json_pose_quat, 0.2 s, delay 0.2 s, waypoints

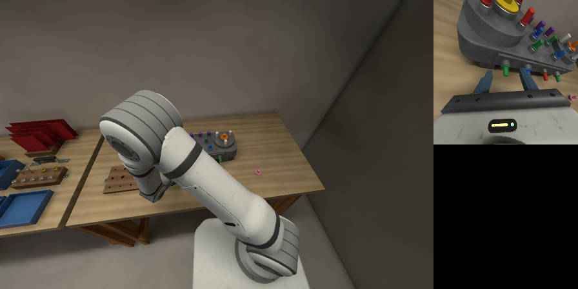R 425 305 75, 79 -26 -55, 7 -86 51, 60. Base. Head -3 49. Camera 1 146 725, 65 -3 -76, -5 -100 0
{"arm": {"position": [0.425, 0.305, 0.075], "rotation": [0.221, 0.869, 0.148, 0.417], "gripper": 0.060}, "base": [0.000, 0.000, 0.000], "head": [-0.051, 0.862]}

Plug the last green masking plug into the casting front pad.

{"arm": {"position": [0.398, 0.302, 0.080], "rotation": [0.219, 0.872, 0.147, 0.412]}, "base": [0.001, 0.000, 0.000], "head": [-0.048, 0.862]}
